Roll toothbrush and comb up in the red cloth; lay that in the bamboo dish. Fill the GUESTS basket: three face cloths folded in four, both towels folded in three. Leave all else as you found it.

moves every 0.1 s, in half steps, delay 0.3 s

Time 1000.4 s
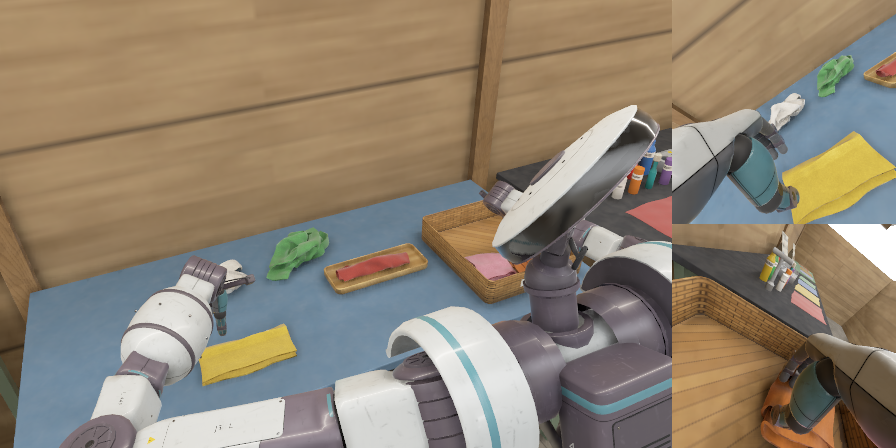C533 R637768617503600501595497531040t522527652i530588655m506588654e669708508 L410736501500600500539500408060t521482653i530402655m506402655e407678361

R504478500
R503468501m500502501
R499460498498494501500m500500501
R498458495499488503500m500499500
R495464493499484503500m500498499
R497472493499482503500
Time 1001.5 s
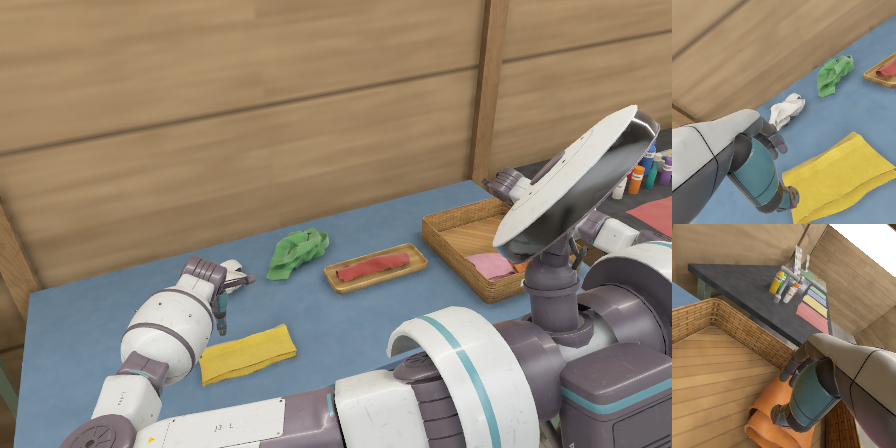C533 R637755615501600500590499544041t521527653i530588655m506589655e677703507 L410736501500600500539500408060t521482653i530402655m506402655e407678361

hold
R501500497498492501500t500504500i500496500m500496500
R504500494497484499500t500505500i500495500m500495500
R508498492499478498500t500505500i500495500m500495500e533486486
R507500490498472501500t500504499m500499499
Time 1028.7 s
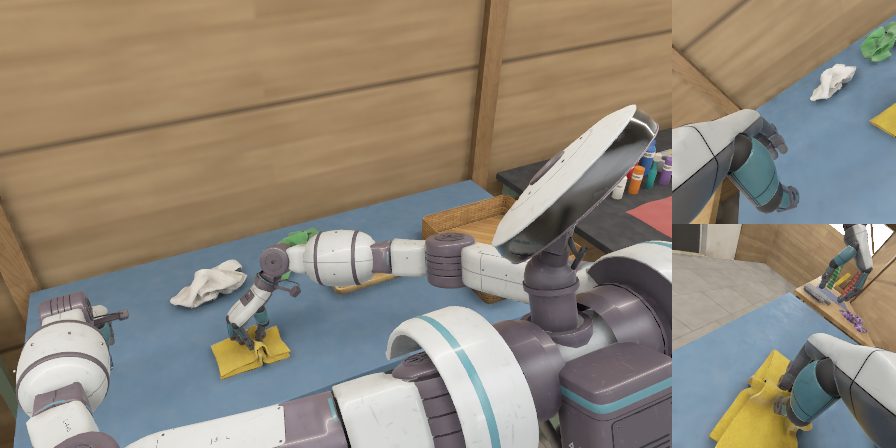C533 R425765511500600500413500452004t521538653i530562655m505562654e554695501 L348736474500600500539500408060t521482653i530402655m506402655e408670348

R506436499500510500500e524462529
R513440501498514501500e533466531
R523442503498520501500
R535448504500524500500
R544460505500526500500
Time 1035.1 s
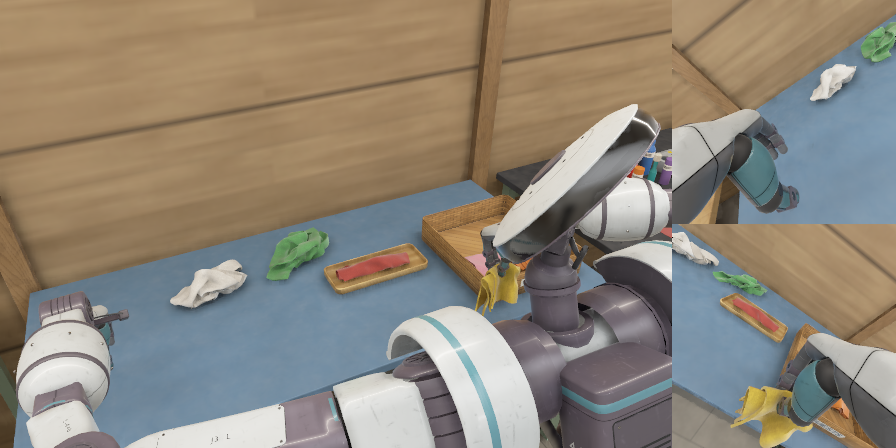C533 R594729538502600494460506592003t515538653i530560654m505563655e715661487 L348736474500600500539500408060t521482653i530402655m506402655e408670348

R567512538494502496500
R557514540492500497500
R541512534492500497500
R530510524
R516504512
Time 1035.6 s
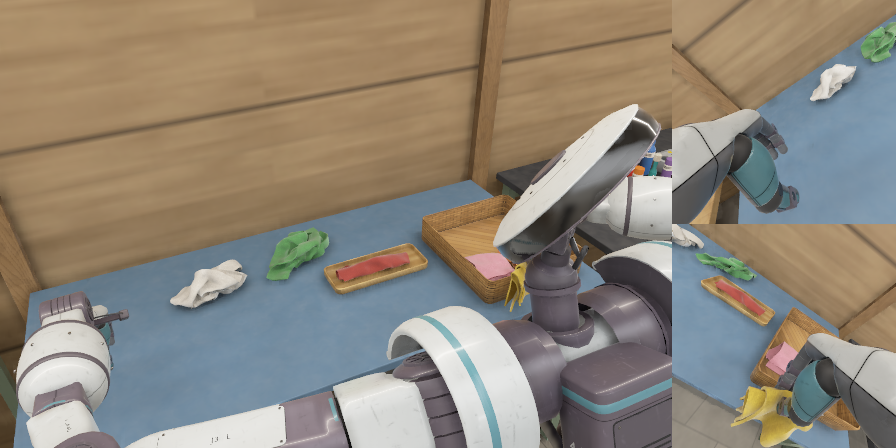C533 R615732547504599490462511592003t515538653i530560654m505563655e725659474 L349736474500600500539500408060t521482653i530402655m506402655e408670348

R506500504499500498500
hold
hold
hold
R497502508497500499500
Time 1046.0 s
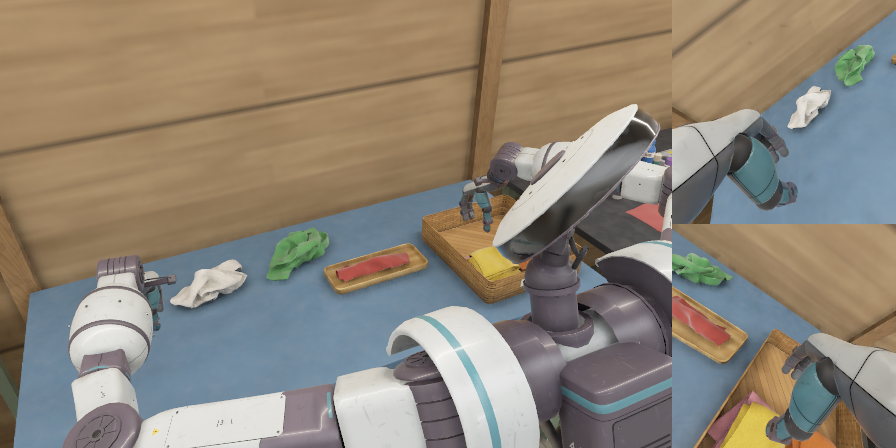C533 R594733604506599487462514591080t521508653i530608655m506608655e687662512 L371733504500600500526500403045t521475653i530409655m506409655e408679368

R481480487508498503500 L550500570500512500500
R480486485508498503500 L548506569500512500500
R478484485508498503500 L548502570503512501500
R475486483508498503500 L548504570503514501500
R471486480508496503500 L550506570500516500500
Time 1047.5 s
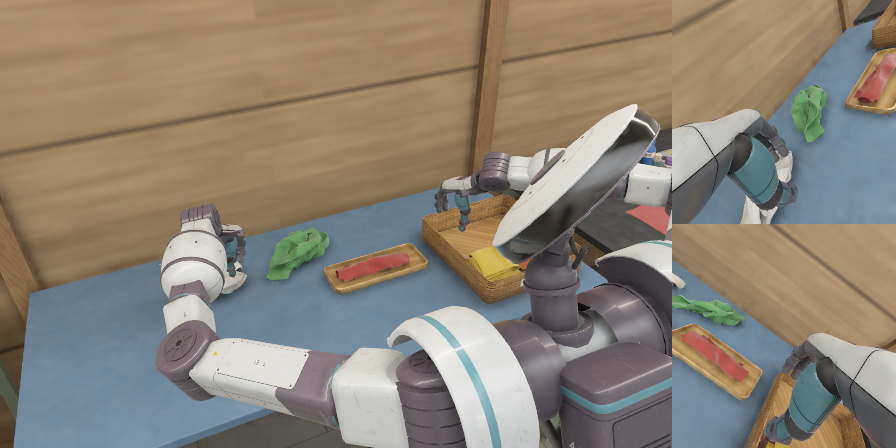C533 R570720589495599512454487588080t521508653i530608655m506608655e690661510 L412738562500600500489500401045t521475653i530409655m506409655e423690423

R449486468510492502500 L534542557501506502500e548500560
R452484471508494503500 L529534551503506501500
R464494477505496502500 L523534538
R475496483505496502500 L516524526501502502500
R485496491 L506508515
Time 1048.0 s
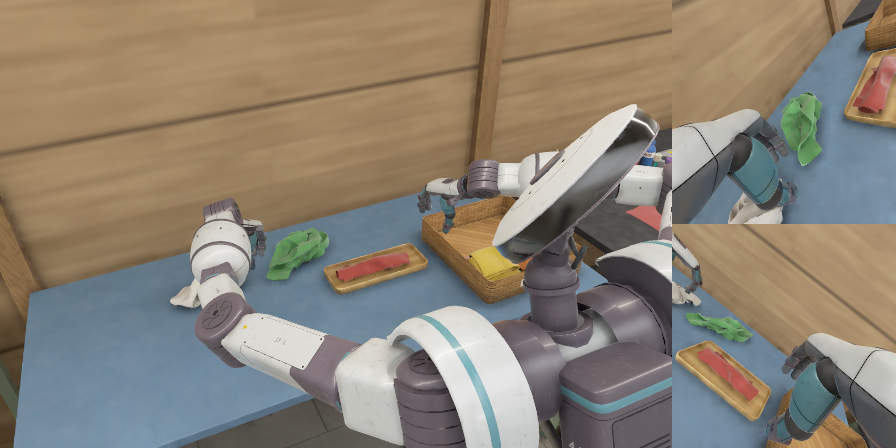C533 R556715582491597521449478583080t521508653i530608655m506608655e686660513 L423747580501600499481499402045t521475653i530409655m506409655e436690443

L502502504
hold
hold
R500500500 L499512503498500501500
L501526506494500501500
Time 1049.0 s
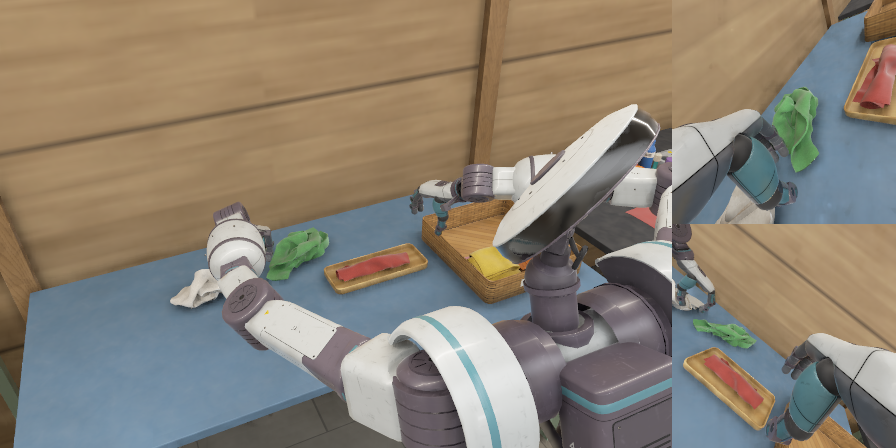C533 R551715579490597524447475581080t521508653i530608655m506608655e683661514 L426757585500600495479495402045t521475653i530409655m506409655e448691454

L500540504
L500532504
L501524502
L501512502
hold
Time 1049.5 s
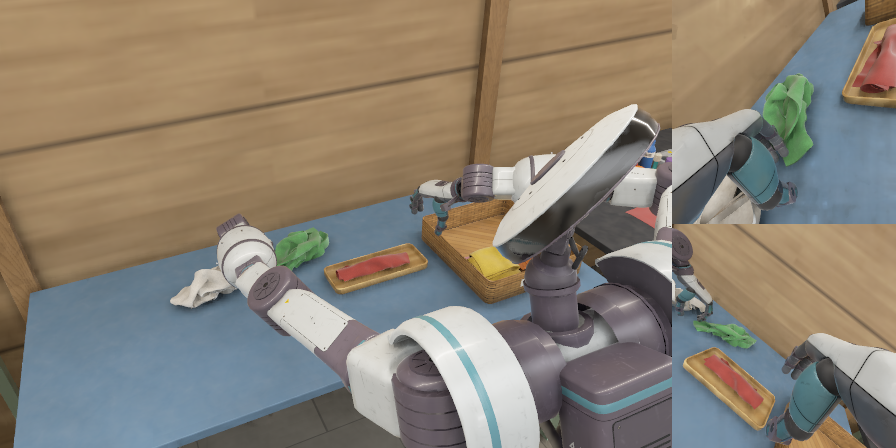C533 R551715579490597524447475581080t521508653i530608655m506608655e683661514 L426769586500600493479493402045t521475653i530409655m506409655e459690464

hold
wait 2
L500502500
L500504500
L500504500
L500506500
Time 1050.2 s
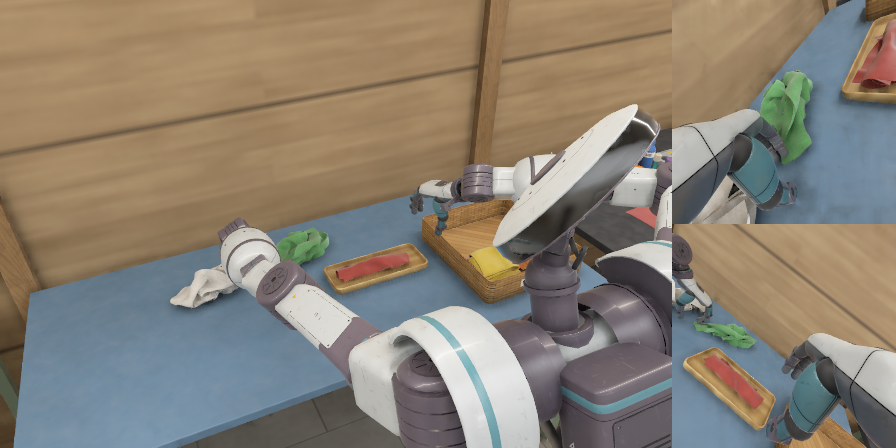C533 R551715579490597524447475581080t521508653i530608655m506608655e683661514 L426772587499600493479493402045t521475653i530409655m506409655e464689467

hold
L499504498498500501500
hold
hold
hold
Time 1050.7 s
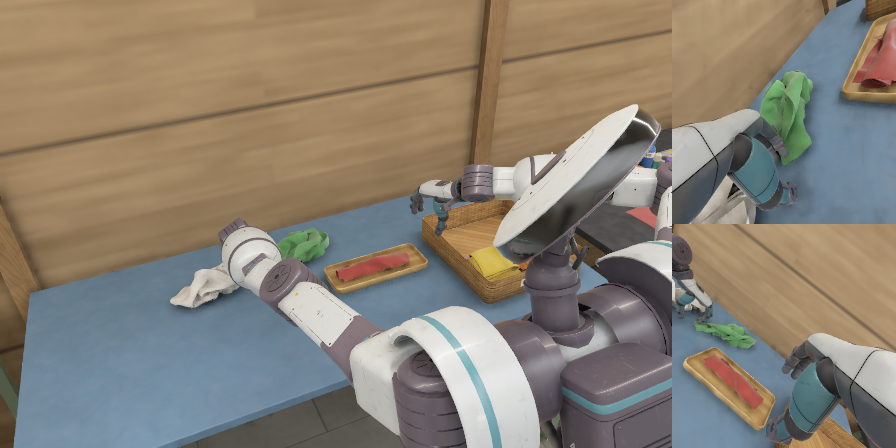C533 R551714578490597524447475581080t521508653i530608655m506608655e683661514 L426772587499600494479493402045t521475653i530410654m506409655e465688468

L498504490
L497504479
L495504469i500499500
L495504465
L495504463
L497504464
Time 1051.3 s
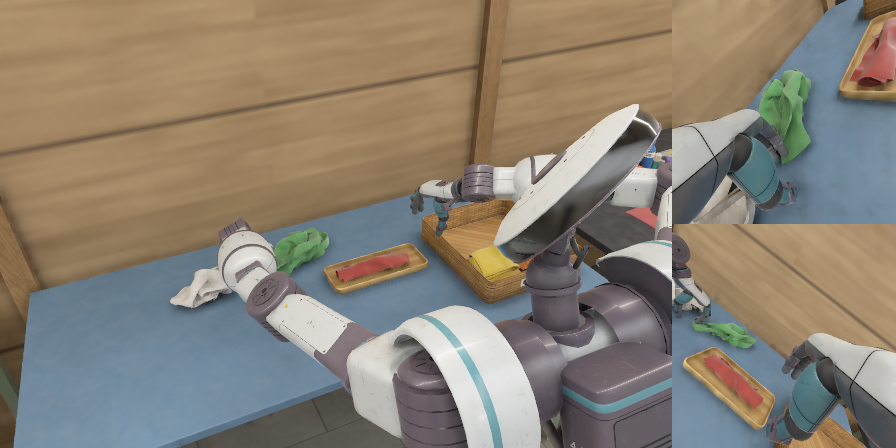C533 R551715579490597524447475581080t521508653i530608655m506608655e683661514 L426772584498600493479493402046t521475653i530409655m506409655e458693462

L496502462
L496502462i500501501
L495504465
L497504469i500502500
L498504475
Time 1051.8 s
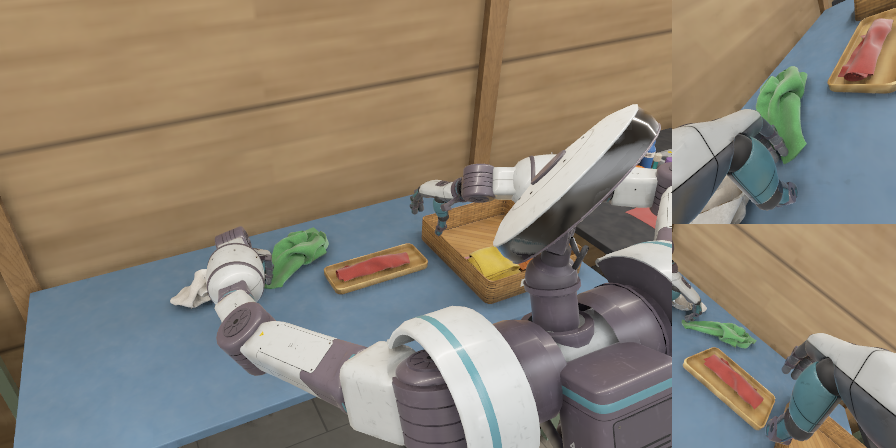C533 R551715579490597524447475581080t521508653i530608655m506608655e683661514 L425772575498600493479493402046t521475653i530408655m506409655e445700447

L498504481
L498504490
Li501501500
hold
hold
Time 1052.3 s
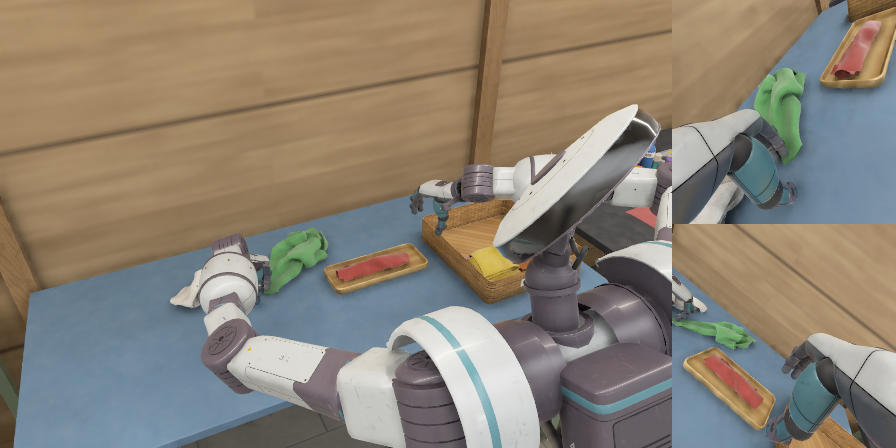C533 R551715579490597524447475581080t521508653i530608655m506608655e683661514 L424772568499600493479493402046t521475653i530409655m506409655e438703438

L500496500502498499500t500499500i500503500m500502500
L500490500504498498500t500495500i499506500m500506500
L503486503504496498500
L506484508505492498500t500495500i500506500m500506500
L508490514505488498500t500496500i500504500m500505500
L511498519504486500500t500496500
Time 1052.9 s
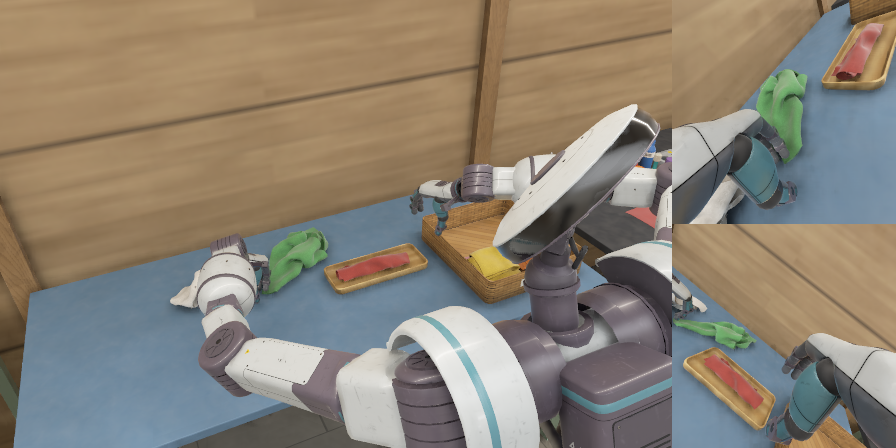C533 R551715579490597524447475581080t521508653i530608655m506608655e683661514 L424771568500600495480495402039t522473653i530414655m506413655e437703436

L511500521503488501500t500496500
L510500518503490501500t500496499i500503499m500502499
L508500514503492501500t500499500i500500499m500500499
L506502508501494502500t500499500i500499500
L502500505m500499500
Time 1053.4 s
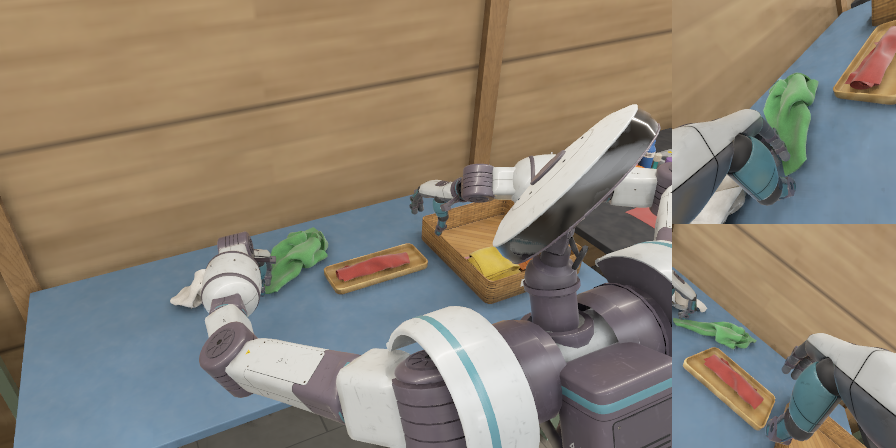C533 R551715579490597524447475581080t521508653i530608655m506608655e683661514 L426769573501600498491499400028t522467653i530419655m506419655e438704436

hold
Li500501500
Li500501500
L500502500502500499500
L500504500504500500500
L499508498504500500500
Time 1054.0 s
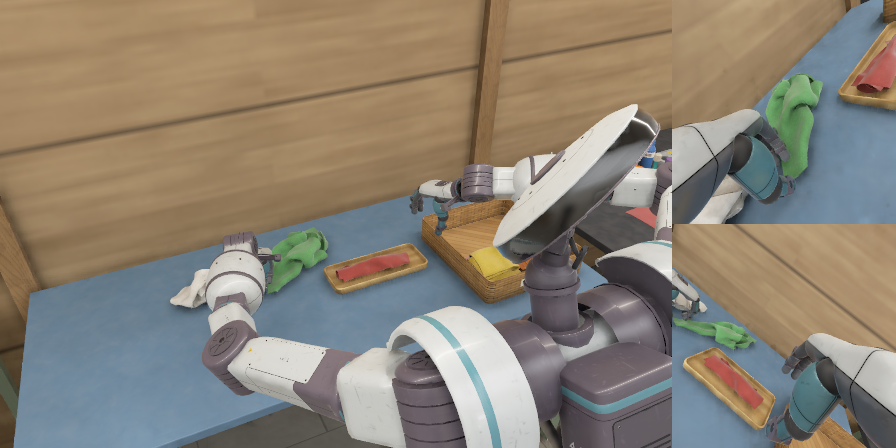C533 R551715579490597524447475581080t521508653i530608655m506608655e683661514 L427769575500600499495499400026t522465653i530419655m506419654e439704437

L500510500509500500500
L500512500511500500500
L500512500509500500500
L500508500
hold
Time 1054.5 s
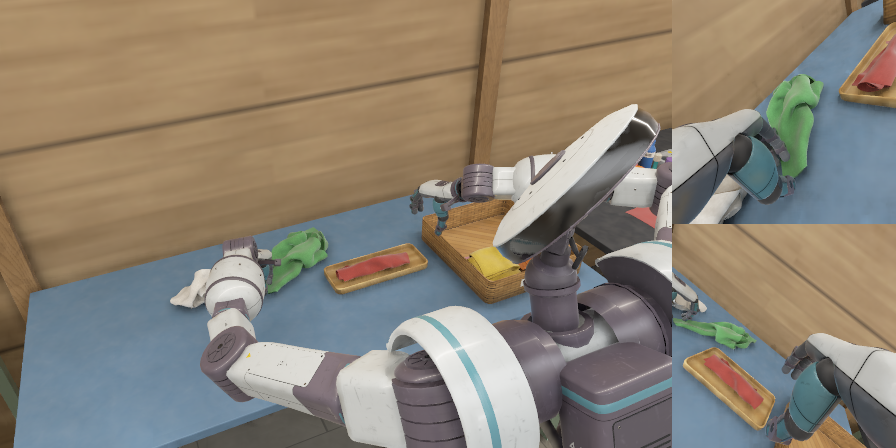C533 R551715579490597524447475581080t521508653i530608655m506608655e683661514 L427771575500600505495505400026t522465653i530419655m506419654e438706435

L500500500502500499500
hold
hold
L500502500
L500504500
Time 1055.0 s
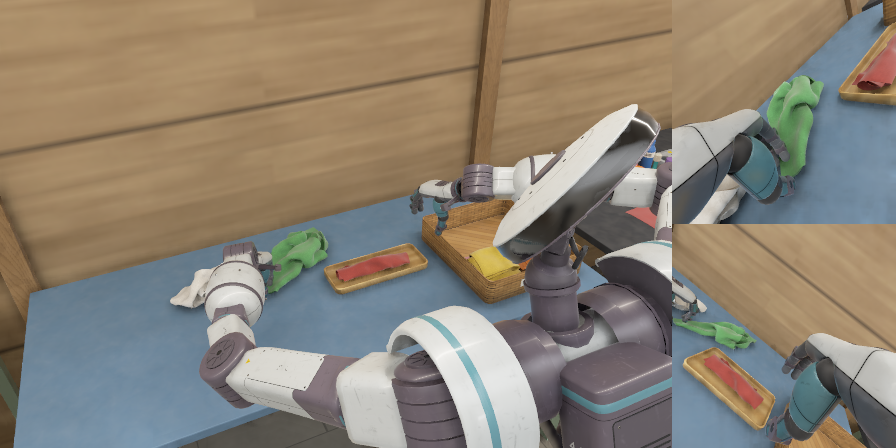C533 R551715579490597524447475581080t521508653i530608655m506608655e683661514 L427772575500600508495508400026t522465653i530419655m506419654e438708433

L500508500
L500508500
L500510500
L500512500t499500500
hold
Lt499501500
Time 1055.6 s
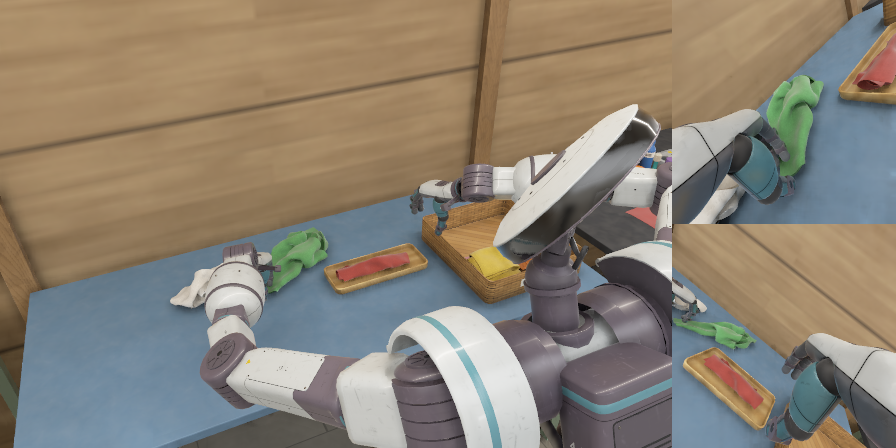C533 R551714578490597524447475581080t521508653i530608655m506608655e683661514 L427773575500600508495508400026t522465653i530419655m506419654e438708433

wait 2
Lt500498500i500503500m500502500
L498510496t500496500i500505500m500504500
L499510492i500505500
L499510492i500505500m500504501
L499510492t500498501i500505500m500504501
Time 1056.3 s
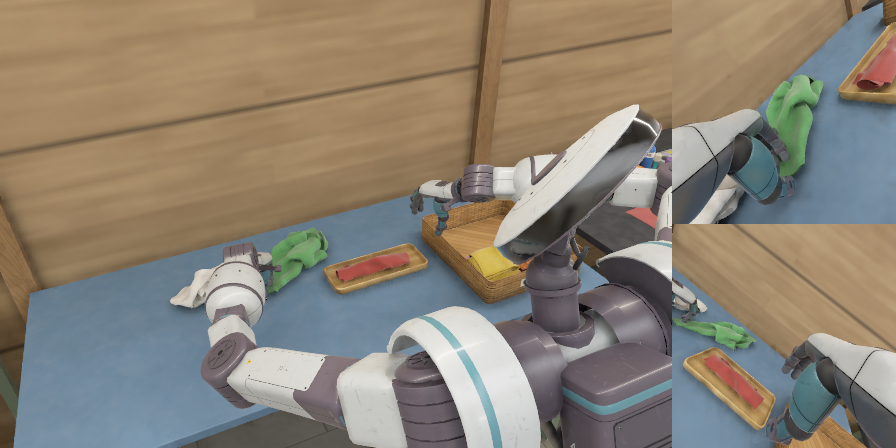C533 R551715578490597524447475581080t521508653i530608655m506608655e683661514 L427773575500600508495508400024t521465653i530420655m506420654e438708433

L498510490t500498501i500506500m500504500
L499512492t500498501i500506500m500506500
Lt499498501i500507500m500506500
Lt499498501i500507500m500505500
Lt499497500i500508499m500506499
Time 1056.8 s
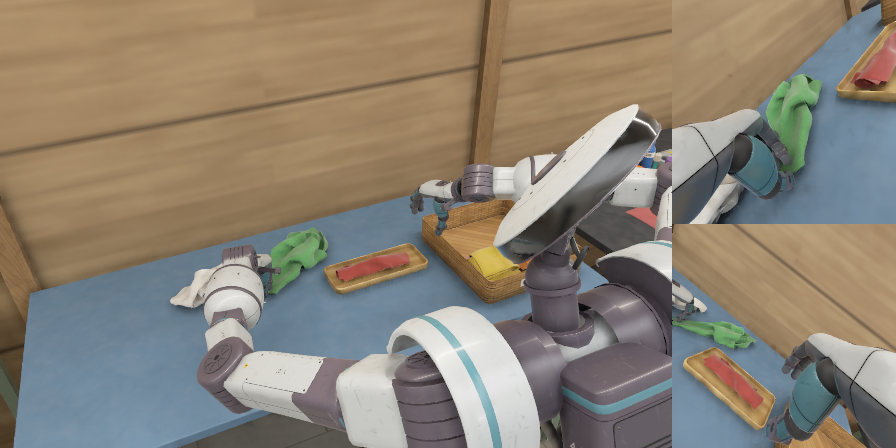C533 R551714579490597524447475581080t521508653i530608655m506608655e683661514 L427773573500600508495508400010t522457653i530428655m506426655e437709431

Lt499495500i500508499m500506500
Lt499494500m500505500
Lm500505500
Lt499492499m500505499
L500514500t499494498m500502499
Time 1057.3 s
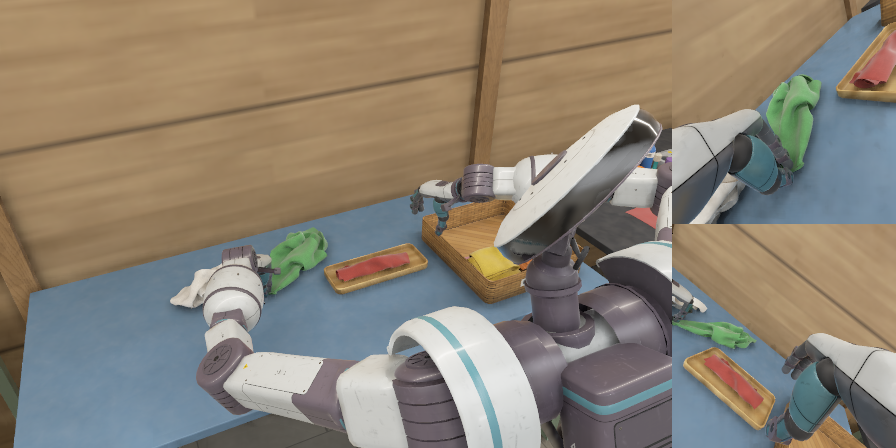C533 R551714578490597524447475581080t521508653i530608655m506608655e683661514 L427773573500600508495508400000t522454654i530436655m506434655e436709430

Lt501482494i499510496m500506497
Lt503470488i499518492m501510495
L500512500t504464483i498523489m501513493
L499510498
Lm501509495
L500510500t506468485m501506497
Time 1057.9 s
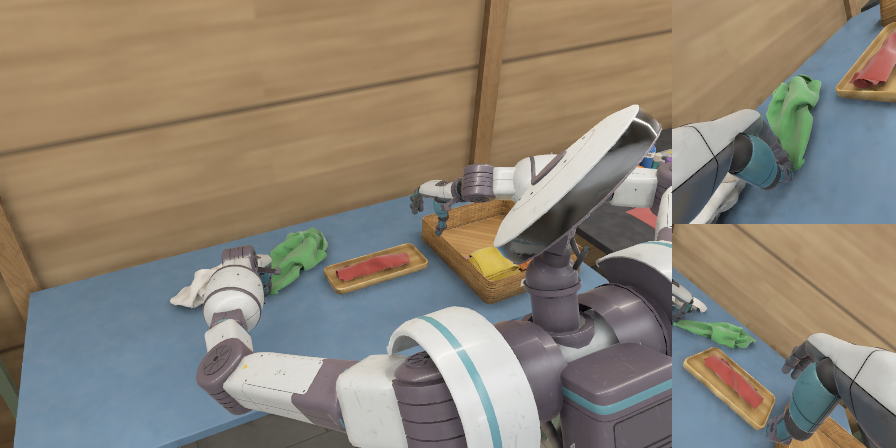C533 R551714578490597524447475581080t521508653i530608655m506608655e683661514 L427773573500600508495508400000t521449653i528438654m506437655e436709430

hold
hold
L501496502498500501500
L503488503497500503500
L505478507495502504500
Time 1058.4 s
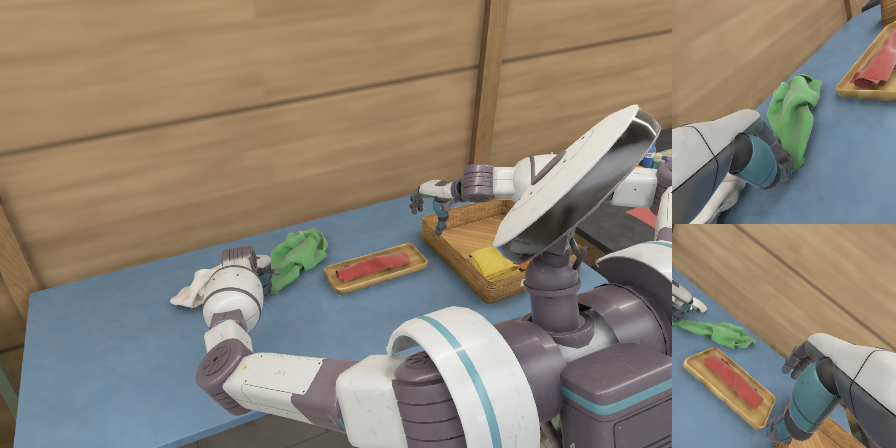C533 R551714578490597524447475581080t521508653i530608655m506608655e683661514 L427773573500600509495509400000t521447653i531438655m506442653e436709430

L503468507495502502500
L503460507496500502500
L502460505496500500500
L502460505495502498500
L503460507495504498500t501502501i499498500m500494502
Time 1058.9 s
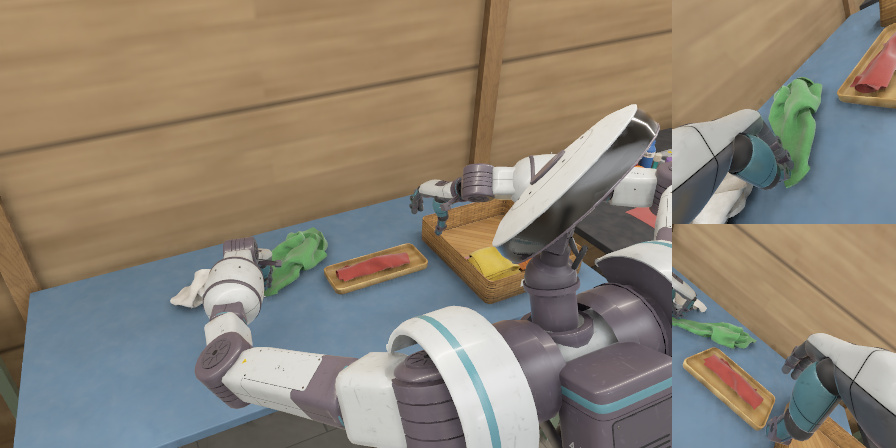C533 R551714579490597524447475581080t521508653i530608655m506608655e683661514 L428767574498600505494505400000t521447653i531438655m506442653e436707432

L503464507495504498500
L502468505495502498500
L502474504496502500500t501493498i499505498m500499500
L502480504t502487496i499508497m500503499
Lt502487495i499509496m500503498
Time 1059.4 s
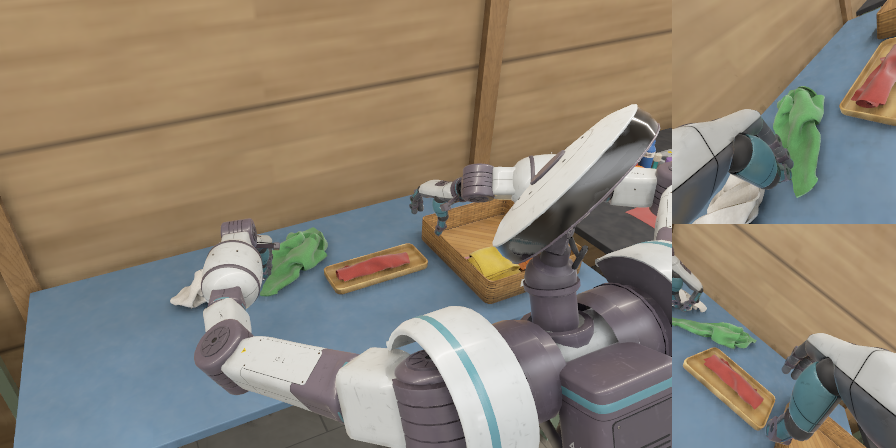C533 R551714579490597524447475581080t521508653i530608655m506608655e683661514 L429757575499600501492501400000t521449654i531435655m506437654e436701436

Lt502489496i499508497
hold
L500500500t503483494i499512495m500505498
hold
Lt503484494m501504498
Lt503488496i500509497m501502499
hold
Lt503486495i499510496m500503498
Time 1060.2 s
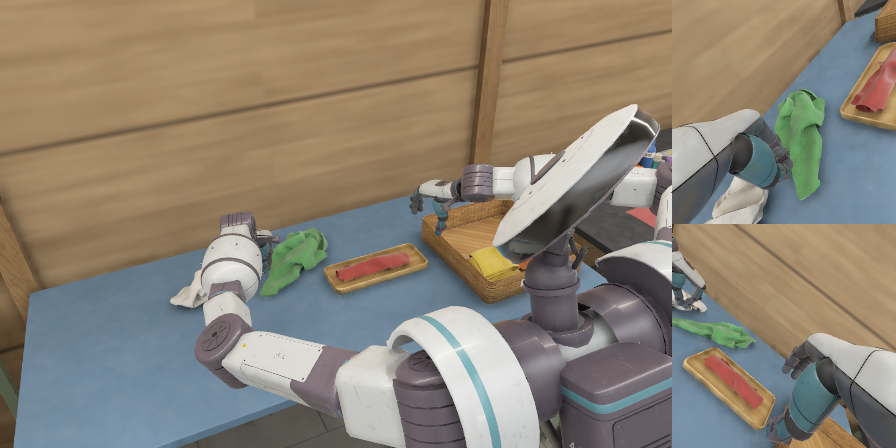C533 R551715579490597524447475581080t521508653i530608655m506608655e683661514 L429753576499600500491500400000t520447653i530436655m505438654e436699437

Lt503488496i499509497m500503499
hold
Li499509496m500503499
Lt502494498i499506498m500501500
Li499505498m500501499
Lt502491497i499507497
Lt502492497i500506497
Lt503487495i500509496m500503498
Lt504483494i499512495m501505498
Lt505476490i499517493m501507497
Lm501507497
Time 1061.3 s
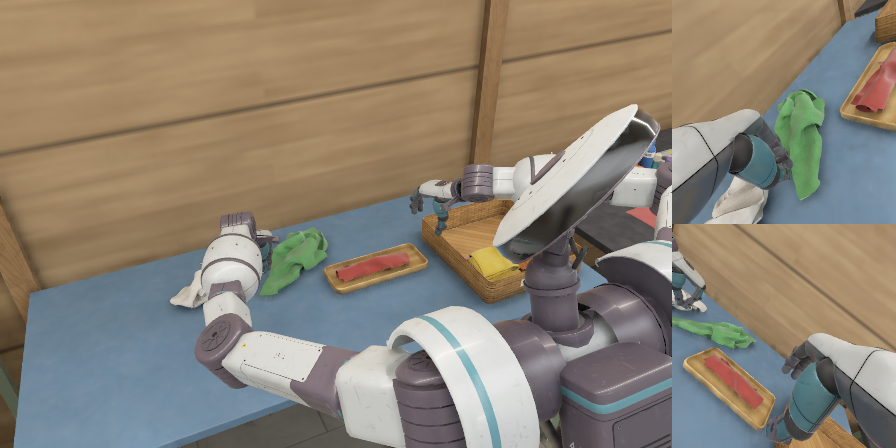C533 R551715579490597524447475581080t521508653i530608655m506608655e683661514 L429753576499600500491500400000t520447653i530435655m506437654e436699437

Lt504482493i499513494m500505497
Lt503486495i497510496m500503498
hold
Lt503483493i498513495m501505498
Lt503485494i498512495m501504498
Li499511495
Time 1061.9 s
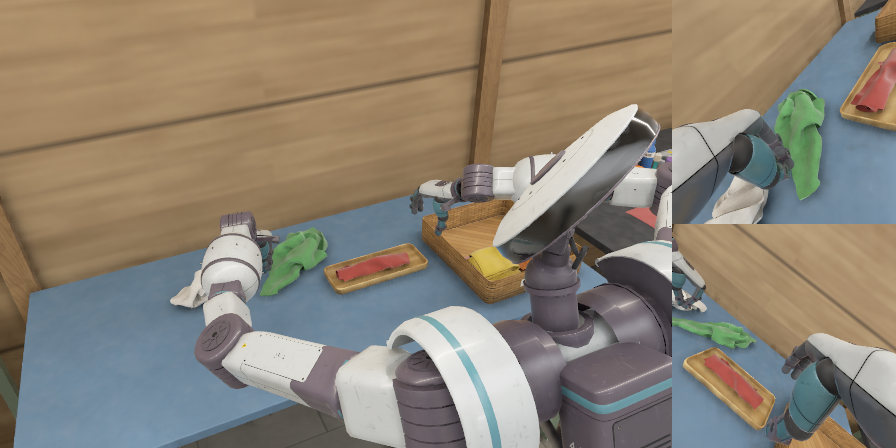C533 R551715579490597524447475581080t521508653i530608655m506608655e683661514 L429753576499600500491500400000t520446652i531436654m506438653e436699437

Li499512495m500504498
Lt504481492i499514494m500505497
Lt504479492i498515494m500506497
hold
Lt504480492
Lt504488496i500510496m501503499
Lt504490497i501509497
hold
Lt503490497m500503499
Lt502493497i499506497m500502499
Lt502494498i499505498m500501499
L496506502499496498500t502500499i499500499m500496500
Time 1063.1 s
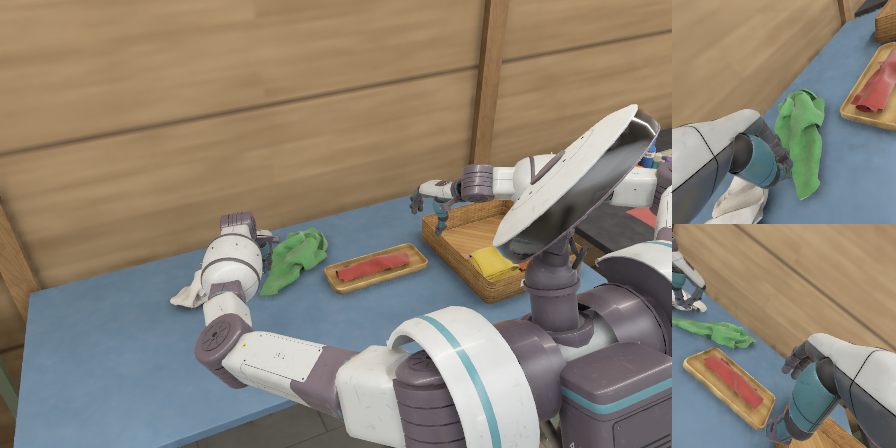C533 R551715579490597524447475581080t521508653i530608655m506608655e683661514 L429753576499600500491500400000t520446653i531435655m506437654e436699437

L492514506499492498500t502513501i500489501m500487501
L489522509500488500500t502521501i500481501m500482502
L489526509502486499500t502520501i500482500m500485500
L491530508502486499500t500514500i500488499m500488500e506504504
L492534508500488500500e508504508
L495530509501490502500m500496500
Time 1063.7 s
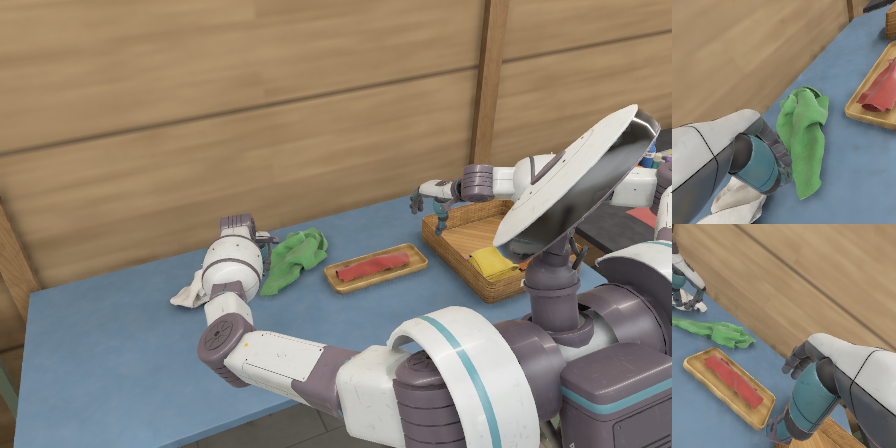C533 R551715579490597524447475581080t521508653i530608655m506608655e683661514 L427756577500600499497499400010t521457653i530426655m506426655e437700439

L498530505500492500500
L498522505500494500500
L499516503
L500510500
hold
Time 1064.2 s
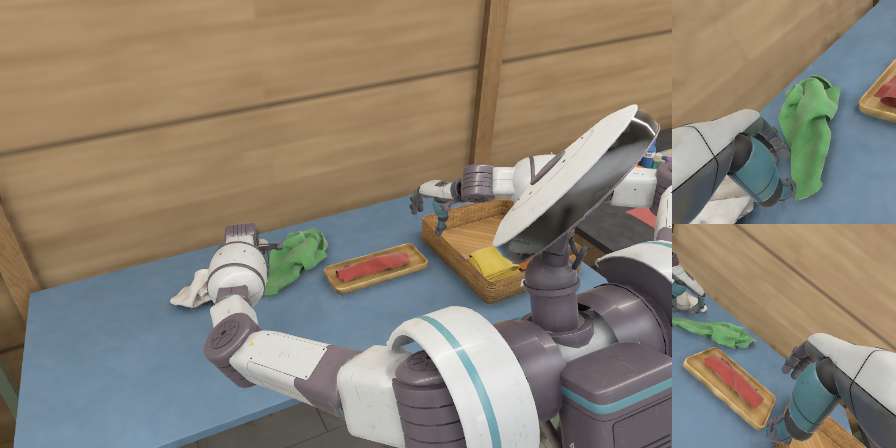C533 R551715579490597524447475581080t521508653i530608655m506608655e683661514 L425764579501600500507500400036t522470653i530414654m506414655e440702440

hold
hold
L500502500
L501508502
L499512503501498502500
L498514501503498501500
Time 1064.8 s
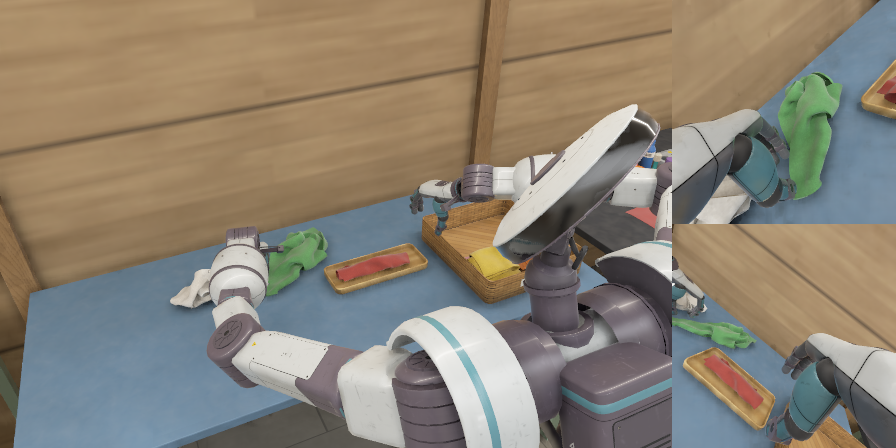C533 R551715579490597524447475581080t521508653i530608655m506608655e683661514 L425767579501600500508500400036t522470653i530414654m506414655e441702441

L500514500
L499514498
L500510500501500502500
L500508500
hold
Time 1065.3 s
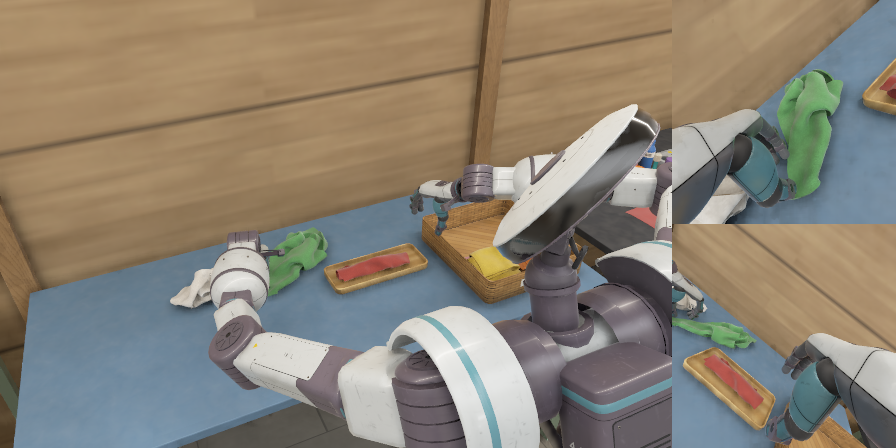C533 R551715579490597524447475581080t521508653i530608655m506608655e683661514 L425770580500600501509501400036t522470653i530414654m506414655e441704441

L500502500
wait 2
L500502500
L500506500
L500508500
L500508500
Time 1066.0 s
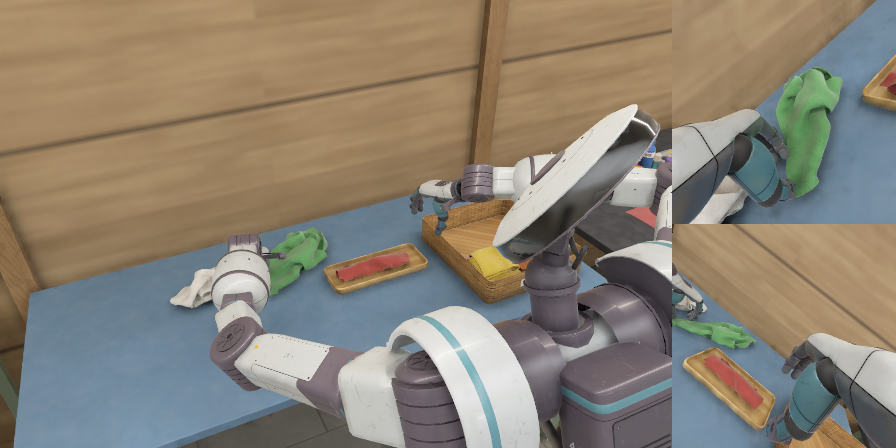C533 R551715579490597524447475581080t521508653i530608655m506608655e683661514 L425771580499600501509501400036t522470653i530414654m506414655e442705441

L500508500
L500510500
L500512500
Li499499500
hold
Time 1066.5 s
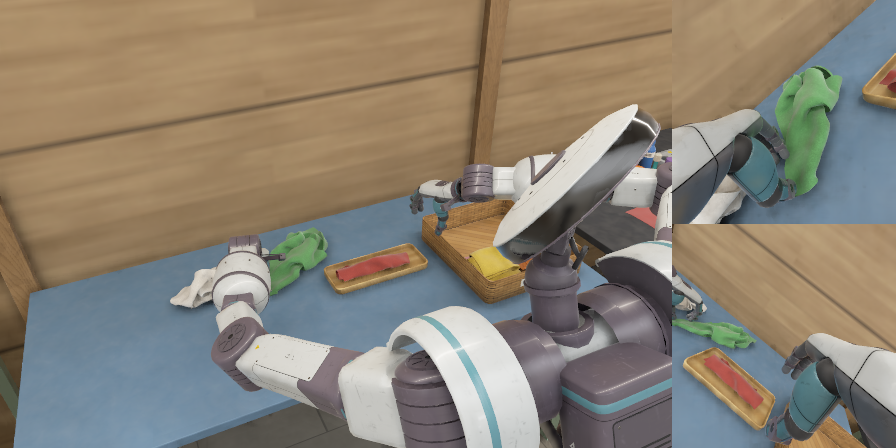C533 R551714579490597524447475581080t521508653i530608655m506608655e683661514 L425773580500600501509501400036t521471653i530414654m506414655e442705441

hold
Lt500496500i500502500m500504500
Lt500495500i500504500m500505500
L498510501m500505500
Lt500495500i500504500m500505500
Lt500495500i500504500m500505500
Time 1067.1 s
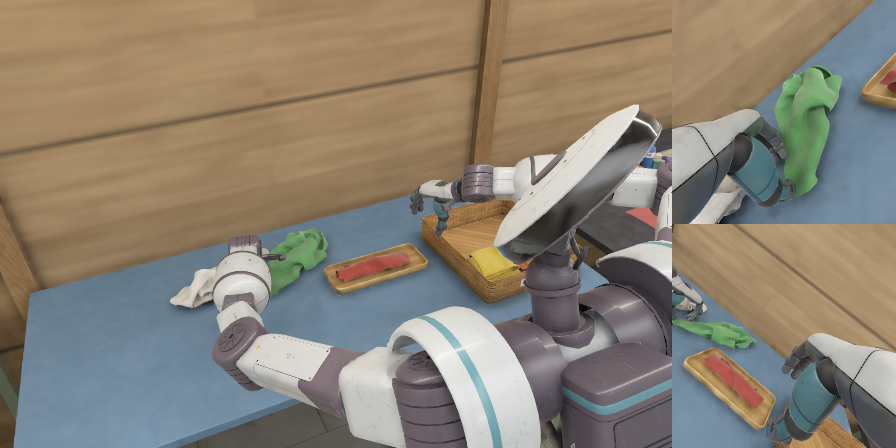C533 R551715578490597524447475581080t521508653i530608655m506608655e683661514 L425773580500600501509501400034t521470653i529415654m506416655e443705441

Lm500505500
Lt500495500i500504500m500505500
Lt500495500i500504500m500505500
Lt500495500i500504500m500505500
Lt501495500i500505500m500505500
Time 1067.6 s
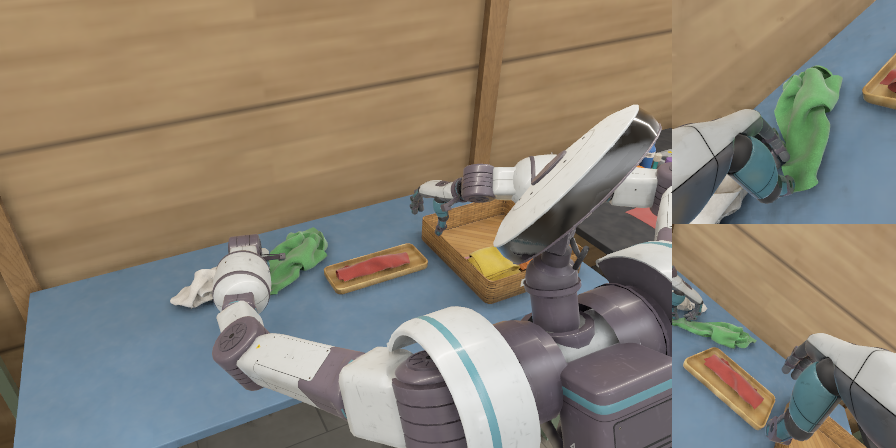C533 R551714578490597524447475581080t521508653i530608655m506608655e683661514 L425773580500600501509501400022t521464653i529420654m506424655e443705441

L499512498t501495500i500505500m500505500
Lt500494500i500505500m500506500
Lt500494500i500505500m500506500
Lt500494500i501506500m500506500
Lt500494500i501506500m500505500
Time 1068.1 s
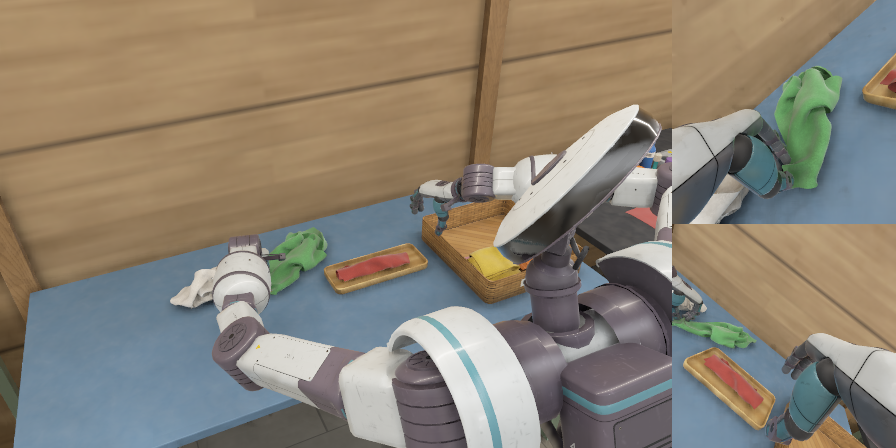C533 R551714578490597524447475581080t521508653i530608655m506608655e683661514 L425773580500600501509501400009t521458654i529426655m506431655e443705441

Lt500494500i500506500
Lt500493499i500507499
Lt501491498i499507498m500503499
L499512498t503477492i499515494m500507496
Lt504466485i499523490m501510494
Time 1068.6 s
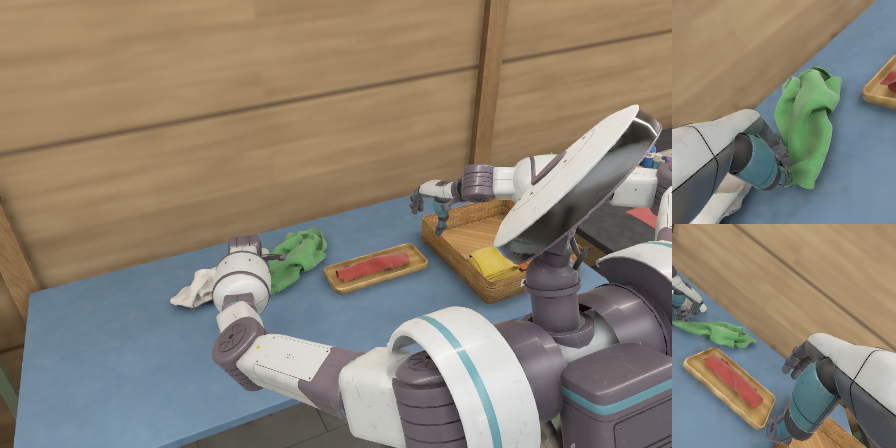C533 R551714578490597524447475581080t521508653i530608655m506608655e683661514 L425772580500600502509502400000t521452655i530431656m506439655e443705441

Lt505462483i499525488m501510494
hold
hold
L498496501
L499490498
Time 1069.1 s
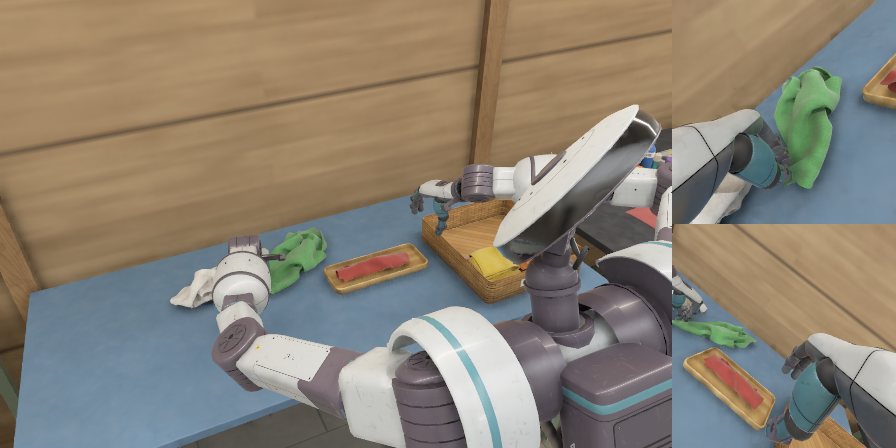C533 R551714578490597524447475581080t521508653i530608655m506608655e683661514 L425773580500600502509502400000t521450654i530432655m506443653e442705441

L499480498
L501470497
L501460497500502500500
L501460497500504500500
L501460497500506500500
